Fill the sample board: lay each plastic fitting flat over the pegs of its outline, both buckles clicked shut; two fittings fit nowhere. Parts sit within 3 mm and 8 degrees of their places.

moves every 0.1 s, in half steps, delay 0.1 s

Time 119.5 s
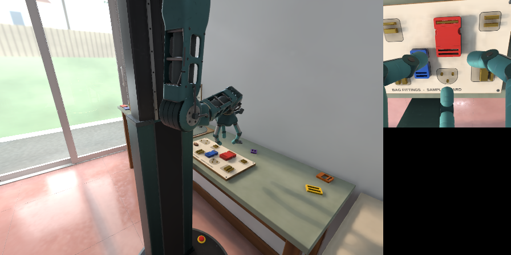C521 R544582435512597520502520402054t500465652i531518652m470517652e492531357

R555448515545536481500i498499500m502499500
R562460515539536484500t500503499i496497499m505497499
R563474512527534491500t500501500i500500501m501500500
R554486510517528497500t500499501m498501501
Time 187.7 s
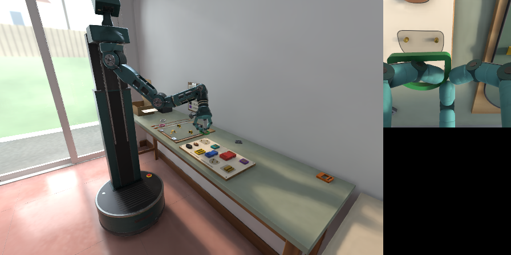C521 R520602489499600505489495599008t500487636i510506635m490506635e454556512

Ri497495497m502496498
R498500501i498495497m502496498
R500502500500500500500i498495497m502496498
R500514500502500499500i498495497m502496498
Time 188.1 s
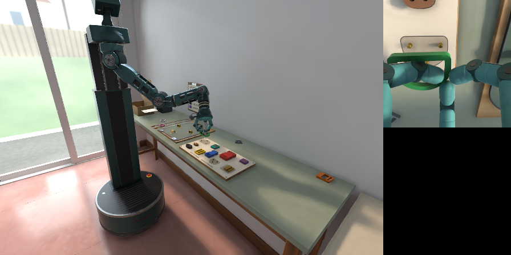C521 R519602489500600504489496599008t500487636i510506635m490506635e453556512

R502526499503500498500i498495498m502496498
R499534498504500500500i498495498m502496498
R502532499504500500500i498495498m501496498
R502526499i498495497m501496497
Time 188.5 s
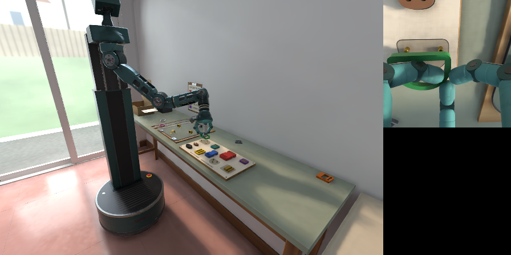C521 R520608489500600507489493599007t500487636i510506635m490506635e453557512

R500518500i498495497m501496497
R500512500i498495498m501496498
R500510500i498495497m501496498
R500508500i498495497m501496498
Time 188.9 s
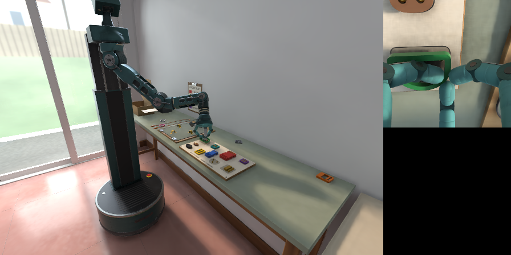C521 R520611489500600508489492599007t500487636i510506635m490506635e452557511

R500508500i499495497m501496498
R500508500i499495497m501496498
R500508500i499495497m501496498
Ri499495498m501496498
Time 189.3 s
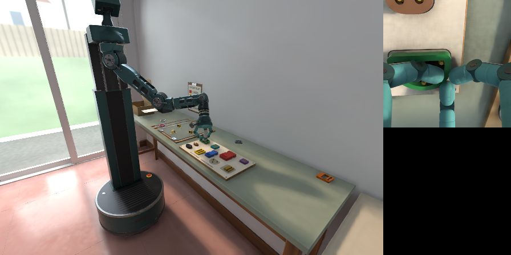C521 R520613489500600508489492599008t500487636i510506635m490506635e452558511

Ri499495498m501496498
Ri499495498m501496498
Ri499495498m501496498
Rt500504498i499496499m501497499
Rt500501499i500499499m500499499
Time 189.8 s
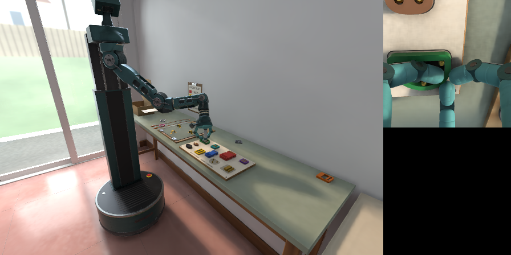C521 R520613489501600507489493599008t500487636i510506635m490506635e452558511

Rt500499500i501500500m499500500
Rt500498500i501501500m499501500
Ri501501500m498501500
R500496500
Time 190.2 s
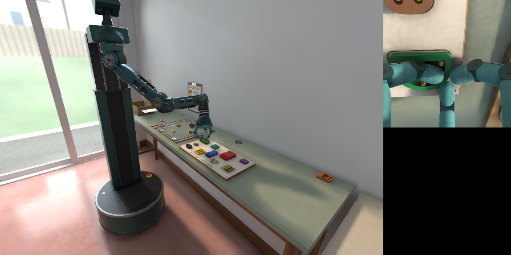C521 R520613489500600508489493599010t500486635i511506635m489506635e452558512

R500488500
R500472500
R500460500i501501501m499501501
R500454500i502501501
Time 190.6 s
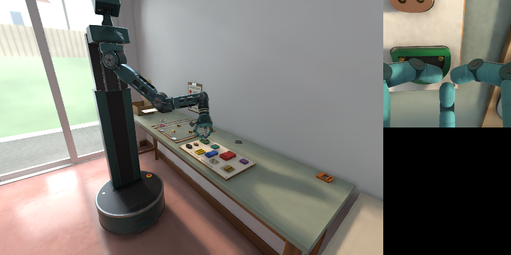C521 R520608489500600508489492599012t500485636i512507635m488507635e453557511

R500456500t500499501
R500472500
R500490500500500500500
hold
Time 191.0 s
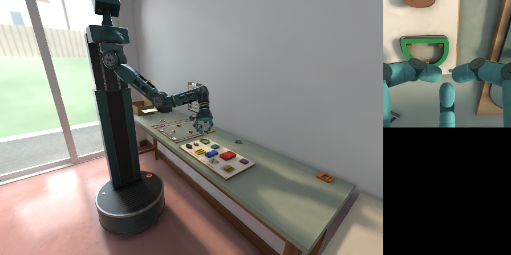C521 R520602489501600508489493599014t500484636i513508636m487507636e453556511

hold
R499478514497496490500t500495500i505503501m494503501
R498456533495490480500t500489501i510506501m489506501
R494452561492480466500t500485500i514508500m486508500
R488460583488474456500m490506500
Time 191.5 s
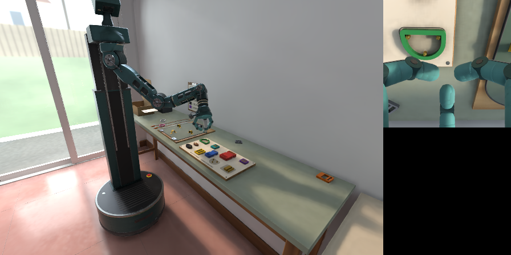C521 R520596494510599505483496599030t500476637i520511637m480512636e447563516

R479468600486468452500
R471474607489464453500
R459482609489462458500
R449488608491462464500
